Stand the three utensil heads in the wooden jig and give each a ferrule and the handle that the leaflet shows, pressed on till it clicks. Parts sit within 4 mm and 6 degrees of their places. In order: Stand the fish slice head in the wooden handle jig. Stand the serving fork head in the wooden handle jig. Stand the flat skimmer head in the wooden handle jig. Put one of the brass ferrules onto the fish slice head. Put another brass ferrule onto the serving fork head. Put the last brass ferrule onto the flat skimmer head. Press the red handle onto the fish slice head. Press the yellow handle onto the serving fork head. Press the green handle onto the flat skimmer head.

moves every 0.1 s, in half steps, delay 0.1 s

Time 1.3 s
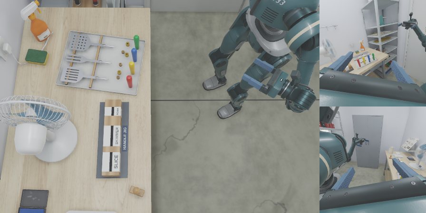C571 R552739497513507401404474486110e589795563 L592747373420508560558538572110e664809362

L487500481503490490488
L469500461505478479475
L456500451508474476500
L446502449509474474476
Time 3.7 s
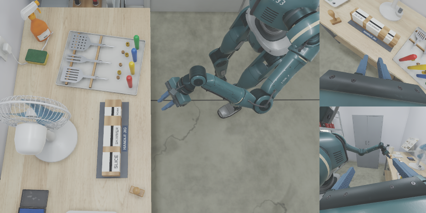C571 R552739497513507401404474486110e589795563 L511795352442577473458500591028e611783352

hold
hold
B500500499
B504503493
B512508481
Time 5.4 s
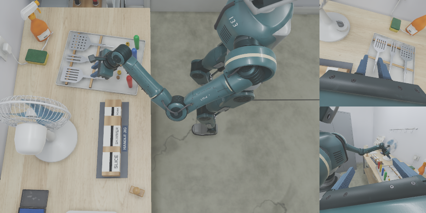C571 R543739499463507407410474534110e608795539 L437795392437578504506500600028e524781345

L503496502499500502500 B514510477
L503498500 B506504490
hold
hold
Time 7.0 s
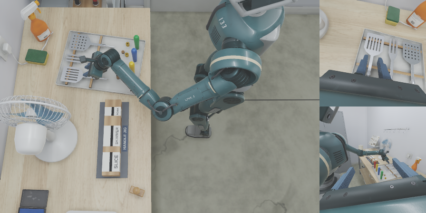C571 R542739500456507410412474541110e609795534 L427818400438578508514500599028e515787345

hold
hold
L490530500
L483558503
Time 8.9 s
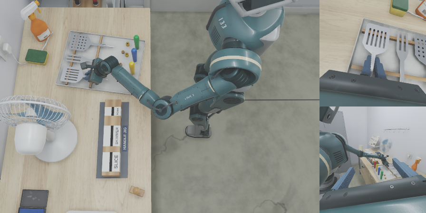C571 R542739500456507410412474541110e609795535 L424832401438578509515500599011e516788347

L502464497493510500500
L503460492487518501500
L506468485483526503500
L509470477480528503500
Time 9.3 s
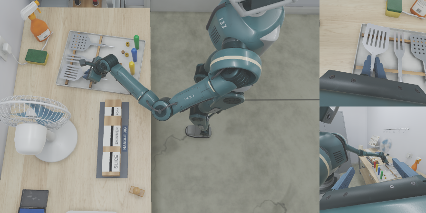C571 R542739500456507410412474541110e609795535 L425826399439579510525508597011e515786345

L510470473482528502500
L512470469480528500500
L513470468479528502500
L513470468480528503500
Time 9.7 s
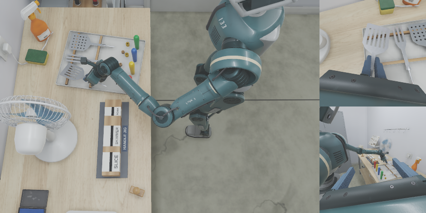C571 R542739500456507410412474541110e609795535 L428819393440579511545522586011e515781337

L515470466482530502500
L516470464480530500500
L515472462480528500500
L515472462482528502500
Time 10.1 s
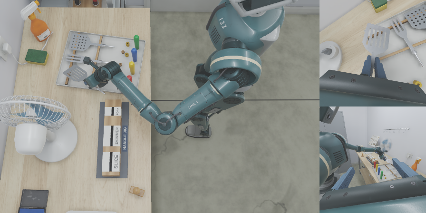C571 R542739500456507410412474541110e609795535 L431813385442581512563535569011e517776328

L517472463480528503500
L516472460480528503500
L518474458482528502500
L518474458482528502500
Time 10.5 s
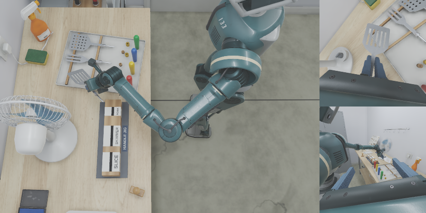C571 R542739500456507410412474541110e609795535 L434807376443581513575545548011e520770319

L518474458480528500500
L519476457480528500500
L519478457482528502500
L517478456480528503500
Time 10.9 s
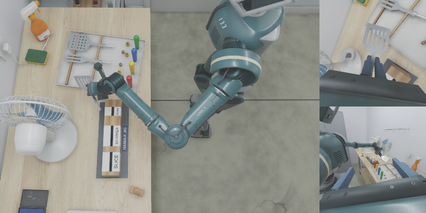C571 R542739500456507410412474541110e609795535 L438801367446583513583551523011e524765312

L517476456480528503500
L519478457480528500500
L519480457480528500500
L517482456482528502500
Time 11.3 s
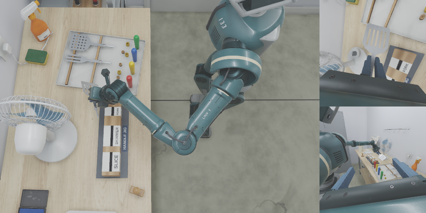C571 R542739500456507410412474541110e609795535 L442797357447584512584554496011e530760305

L517482456482528502500
L517482456480528500500
L518482454480528500500
L516484454482528502500
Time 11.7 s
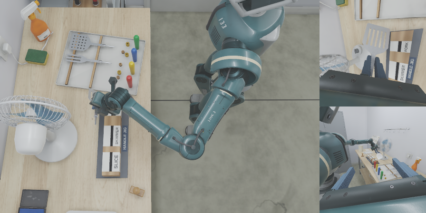C571 R542739500456507410412474541110e609795535 L446793347449585511580552470011e536756300

L516486454482530502500
L517486456480528500500
L517486456480528500500
L514488456480528500500
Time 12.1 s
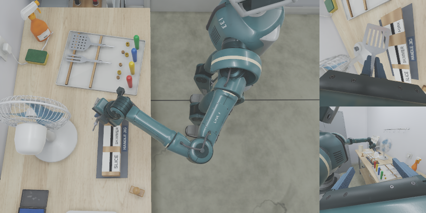C571 R542739500456507410412474541110e609795535 L450790337451587510570546446011e542752296

L516490454480528500500
L516490454480528500500
L514492456483528500500
L513492458481530499500
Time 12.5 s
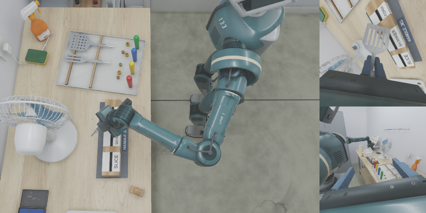C571 R542739500456507410412474541110e609795535 L453787327452588507555537425011e547749293

L512492457480530500500
L512494457480528500500
L510496458480528500500
L510496458480528500500
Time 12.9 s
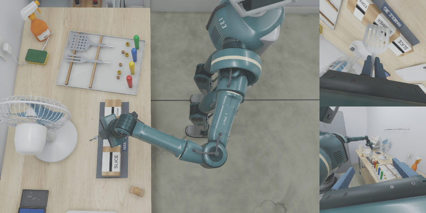C571 R542739500456507410412474541110e609795535 L455786317454589505537524410011e552747292

L509496460480528500500
L509496464480528500500
L506498467482528502500
L504500471482530502500
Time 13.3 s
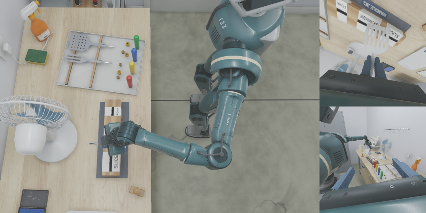C571 R542739500456507410412474541110e609795535 L457785309454589502515510402011e555745290

L502500477483528500500
L499500487488516499500
hold
hold
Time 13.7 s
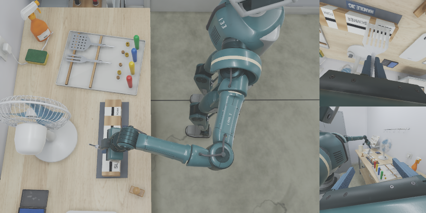C571 R542739500456507410412474541110e609795535 L457786305454589501499500400011e556744290

hold
hold
L503502492499500512500
L505504486500500524500
L510506483499500529500
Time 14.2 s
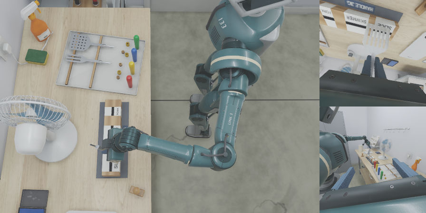C571 R542739500456507410412474541110e609795535 L458786304449586500499500400011e558743290

L510504483499500529500
L507504483499500529500
L507504483499500529500
L503510485500500527500
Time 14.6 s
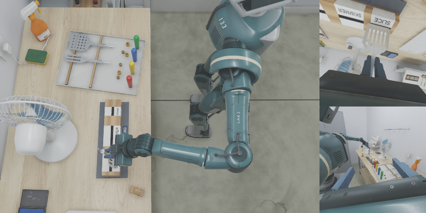C571 R542739500456507410412474541110e609795535 L459788300431572500500500400011e570737288

L501516488499500522500
L499518494499500512500
L500516497
L500516500
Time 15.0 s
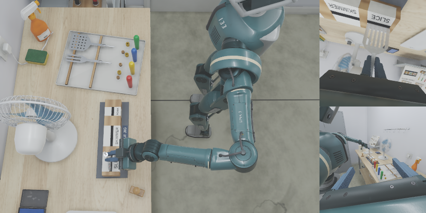C571 R542739500456507410412474541110e609795535 L459791298422562500500500400011e574734288

L500514500
L500508500
hold
hold
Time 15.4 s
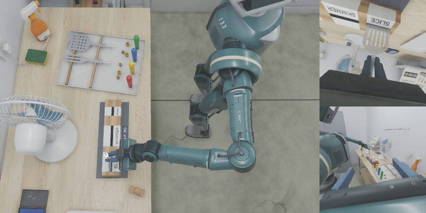C571 R542739500456507410412474541110e609795535 L459794298422563500500500400011e573735288

hold
L500518500
L500536500
L500542500
L500538500500500500517
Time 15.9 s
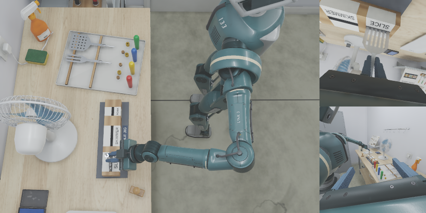C571 R543739500456507410412474541110e609795535 L459797298422562500500500400011e572736288

L500524500
hold
hold
hold
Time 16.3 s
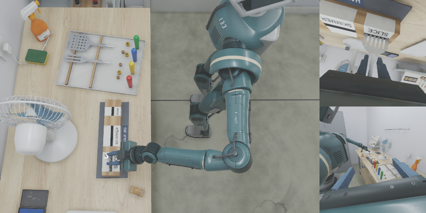C571 R542739500456507410412474541110e609795535 L459803298422562500500500400028e570737288

hold
L524488500e526492499
L546478501503498500500
L545480503513490499500
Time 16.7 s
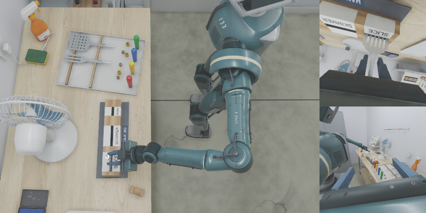C571 R542739500456507410412474541110e610795534 L461802298422562500500500400028e573736288

L531494508523480499500
L516502512526476499500
L508504516526476499500
L505506521527476500500
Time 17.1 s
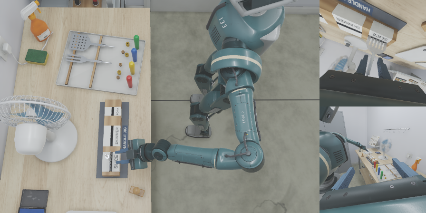C571 R542739500456507410412474541110e610795534 L469799299422563499513514402028e580735288

L501508523528476498500
L497508528527478497500
L495508531526476499500
L491508533526476499500
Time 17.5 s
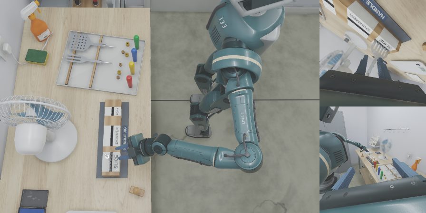C571 R542739500456507410412474541110e610795534 L469801304424565497531533411028e579738288

L490508535526476499500
L486508539527476500500
L485508541527476500500
L484508543526476499500
